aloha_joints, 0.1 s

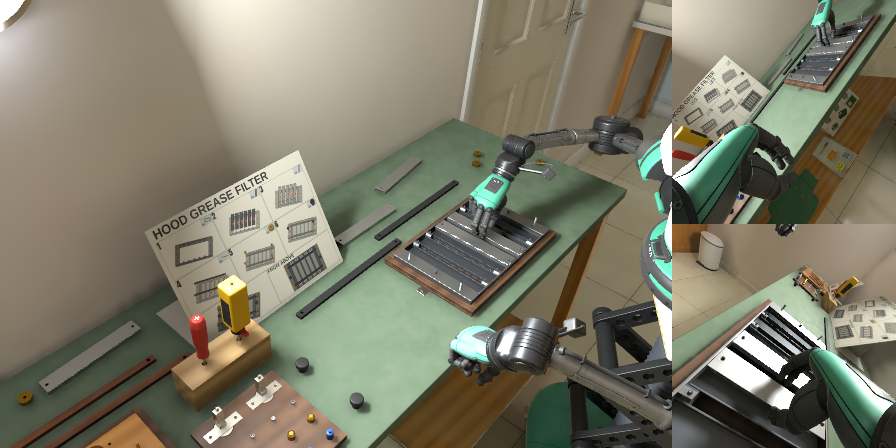R joints 63 66 -52 118 90 -61 -18, 473 -160 43, 2 4 -100, 48 88 5, 37, tips 15 20 125, 24 72 126, 6 71 126, -10 43 56, -22 42 51. L joints 88 88 -62 97 116 -77 -42, 471 404 155, 0 0 -100, -63 78 0, 8, tips 15 -35 124, 24 -58 125, 6 -59 125, -10 -40 66, -22 -39 59. Torso joints 195. Base. Camera 553 1086 991, 20 -76 -62, -97 -26 1
[1.535, 1.544, -1.083, 1.692, 2.022, -1.348, -0.731, 0.09, 0.015, -0.035, 0.124, 0.024, -0.058, 0.125, 0.006, -0.059, 0.125, -0.010, -0.040, 0.066, -0.022, -0.039, 0.059, 1.107, 1.159, -0.916, 2.057, 1.570, -1.058, -0.309, 0.38, 0.015, 0.020, 0.125, 0.024, 0.072, 0.126, 0.006, 0.071, 0.126, -0.010, 0.043, 0.056, -0.022, 0.042, 0.051, 0.195, 0.000, 0.000, 0.000]

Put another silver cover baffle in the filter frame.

[1.535, 1.543, -1.083, 1.692, 2.021, -1.348, -0.731, 0.09, 0.015, -0.035, 0.124, 0.024, -0.058, 0.126, 0.006, -0.059, 0.125, -0.010, -0.040, 0.066, -0.021, -0.039, 0.059, 1.162, 1.160, -0.879, 2.028, 1.574, -1.112, -0.233, 0.42, 0.015, 0.019, 0.125, 0.024, 0.075, 0.126, 0.006, 0.074, 0.126, -0.010, 0.043, 0.059, -0.022, 0.042, 0.053, 0.195, 0.000, 0.000, 0.000]
